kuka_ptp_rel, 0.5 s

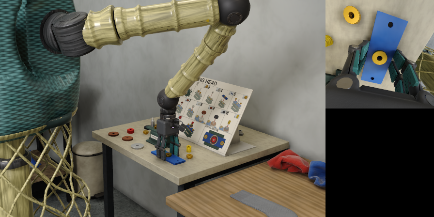R joints 111 49 19 133 -124 -42 9, 441 -300 19, 1 0 -100, -99 15 -1, 56. Torso joints 830. Base. Camera -810 -1478 708, 69 67 -28, 70 -72 1

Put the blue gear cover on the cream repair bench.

PTP_REL {A1 -0.02, A2 0.06, A3 0.04, A4 0.10, A5 -0.21, A6 -0.07, A7 0.14}
GRIP(67.8)
